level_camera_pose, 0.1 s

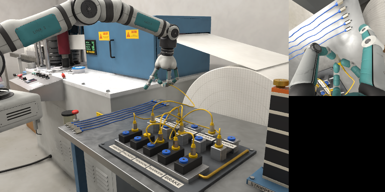R 85 256 1152, -10 99 12, 76 15 -63, 21, tips 0 -18 132, 89 -29 145, 12 14 132, -11 14 132, -98 -32 142. Base. Camera 1189, -1 26 97, 100 3 0
R521564538490599512576515437021t500500500i500500500m500500500r500500500l500500500 B500500500

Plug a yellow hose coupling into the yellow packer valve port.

R519552529496600505590506458006t500504497m495497497r505497497l497499498
